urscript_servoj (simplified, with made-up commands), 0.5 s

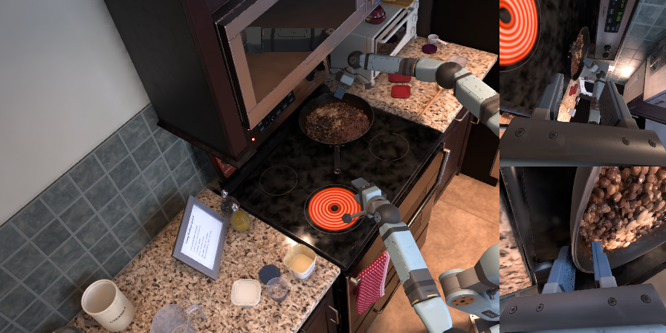R joints 55 80 -60 42 120 -68 -26, 510 -935 58, 52 19 -84, 27 89 37, 26. L joints 78 1 -81 86 -125 27 -71, 576 -279 202, 28 -91 -30, 2 -31 95, 50. Torso joints 299. Camera 792 646 1450, 8 -66 -74, -98 8 -18
right: servoj([0.9661, 1.3987, -1.0427, 0.7259, 2.0950, -1.1874, -0.4524])
right: rq_move(186)
left: servoj([1.3545, 0.0137, -1.4153, 1.5000, -2.1884, 0.4762, -1.2360])
left: rq_move(120)
set_torso([0.299])

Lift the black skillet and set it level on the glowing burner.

right: servoj([0.9333, 1.6154, -1.0321, 1.0544, 2.1339, -1.1567, -0.2930])
left: servoj([1.3550, 0.0131, -1.4155, 1.4991, -2.1878, 0.4763, -1.2363])
